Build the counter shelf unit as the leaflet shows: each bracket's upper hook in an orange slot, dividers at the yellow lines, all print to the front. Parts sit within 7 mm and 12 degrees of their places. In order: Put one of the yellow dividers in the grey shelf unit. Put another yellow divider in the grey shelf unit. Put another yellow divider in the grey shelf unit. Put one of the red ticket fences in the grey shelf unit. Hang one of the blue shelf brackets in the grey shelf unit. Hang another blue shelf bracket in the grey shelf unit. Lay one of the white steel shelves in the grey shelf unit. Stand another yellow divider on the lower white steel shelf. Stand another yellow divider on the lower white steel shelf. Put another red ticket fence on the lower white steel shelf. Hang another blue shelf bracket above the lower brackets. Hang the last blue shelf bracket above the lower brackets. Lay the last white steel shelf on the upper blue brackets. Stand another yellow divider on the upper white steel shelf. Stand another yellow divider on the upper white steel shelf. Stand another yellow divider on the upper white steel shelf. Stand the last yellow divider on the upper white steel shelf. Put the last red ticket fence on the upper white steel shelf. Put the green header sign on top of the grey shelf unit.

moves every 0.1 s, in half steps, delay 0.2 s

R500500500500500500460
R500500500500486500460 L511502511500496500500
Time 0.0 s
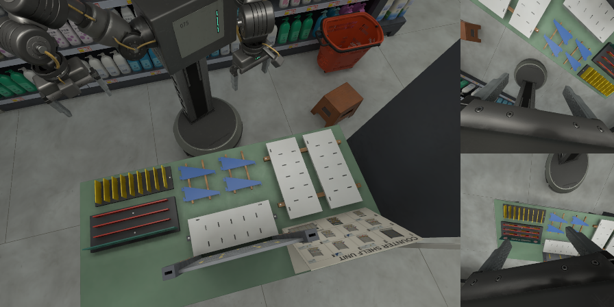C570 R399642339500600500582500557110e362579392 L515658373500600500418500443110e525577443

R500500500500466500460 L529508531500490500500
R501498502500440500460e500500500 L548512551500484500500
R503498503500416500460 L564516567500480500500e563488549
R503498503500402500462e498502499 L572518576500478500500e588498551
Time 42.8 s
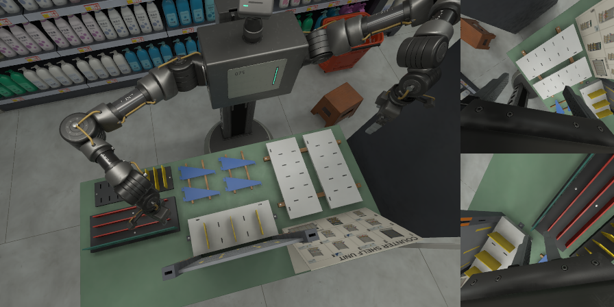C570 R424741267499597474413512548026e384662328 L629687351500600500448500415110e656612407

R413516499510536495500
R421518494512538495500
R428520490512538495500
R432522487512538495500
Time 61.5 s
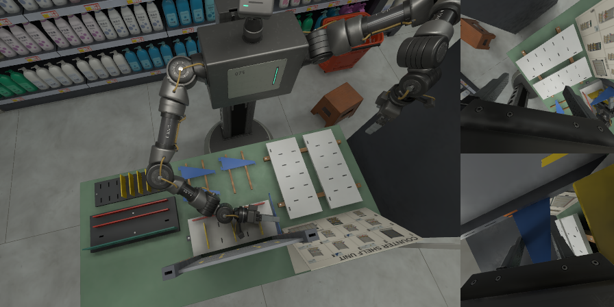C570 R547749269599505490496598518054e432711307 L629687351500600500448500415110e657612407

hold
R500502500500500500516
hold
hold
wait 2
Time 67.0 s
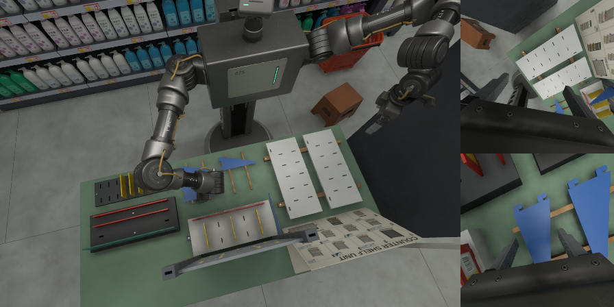C570 R458783302466594498494500600080e438677297 L629687351500600500448500415110e657612407

R500498500500500500460
R500498500500500500460
R500500500500500500460
R500500502500500500460
R500500502500500500460
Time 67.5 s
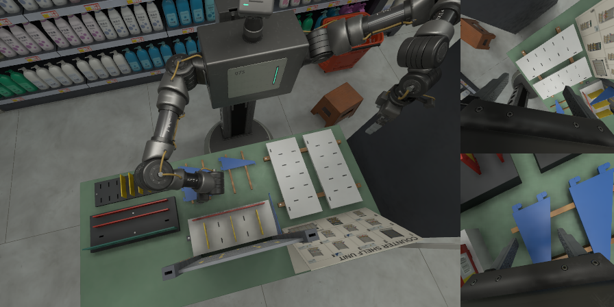C570 R458783302466594498494500600069e438677297 L629687351500600500448500415110e657612407

R500500500500500500490
R500500500500500500490
R500500500500500500490
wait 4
R498472500
R498442498500498496500e482448500
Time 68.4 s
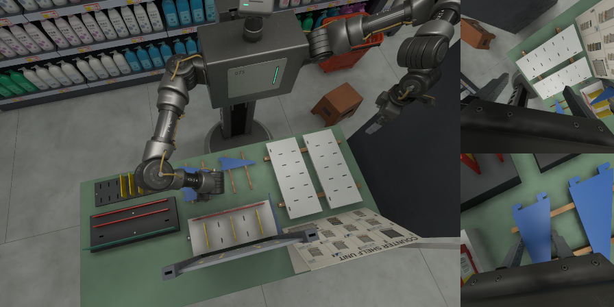C570 R458784302466594498494500600054e438677297 L629687351500600500448500415110e657612407

R493412493495492488500
R489400487490484483500
R486396481486480477500
R488406479485478475500
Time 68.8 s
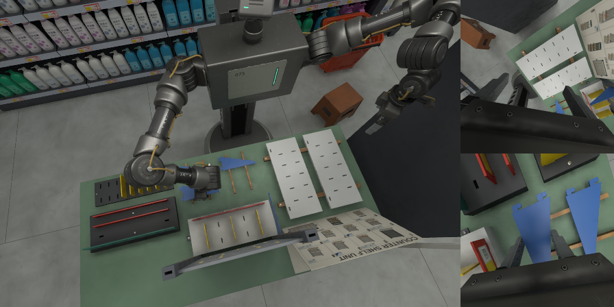C570 R457767301473596492488505599054e429664299 L629688351500600500448500415110e656613407

R495416474485478473500
R501430472485478473500
R505450471485476471500e404490563
R505470469485476471500
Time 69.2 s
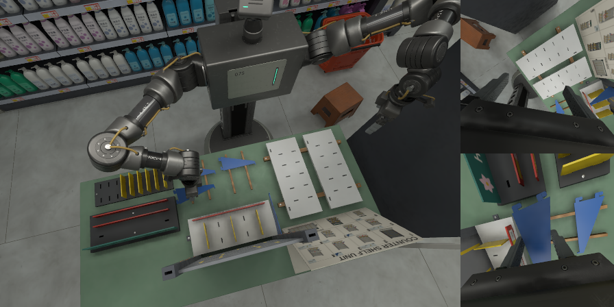C570 R455750296494598479475519595054e407653310 L629687351500600500448500415110e656613407

R505484469485478471500
R505492469483478472500
R505496471483478470500
R503498472483478472500
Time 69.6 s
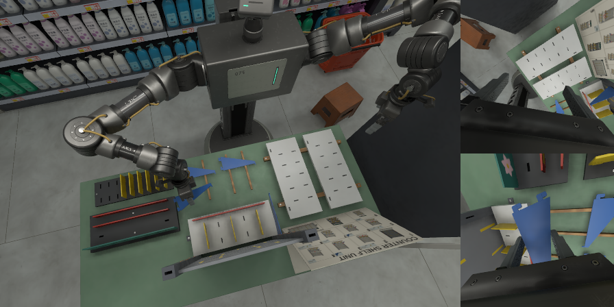C570 R457745290518594470465535587054e389658323 L629687351500600500448500415110e657612407

R503498474483478472500
R503498474483478472500
R501500474483478470500
R501502474483478470500
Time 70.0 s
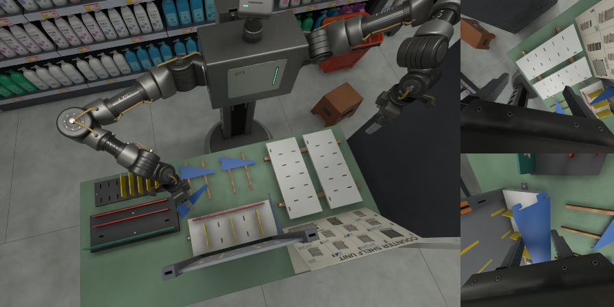C570 R457745284541583464460552575054e377666337 L629687351500600500448500415110e657612407

R501502474483478472500
R501502474485478471500
R499502474483478472500
R499502476483480472500
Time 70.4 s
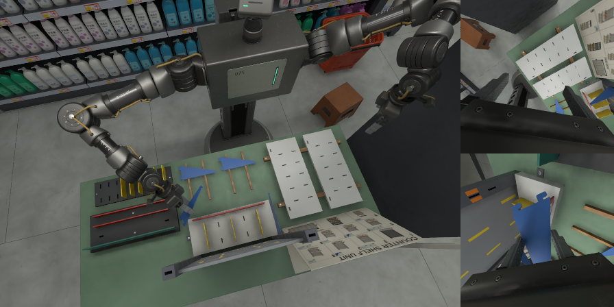C570 R458745278563568463462569562054e373672344 L629687351500600500448500415110e657612407

R500502478483478472500
R500502478483478472500
R499502476483478472500
R499502474485478471500
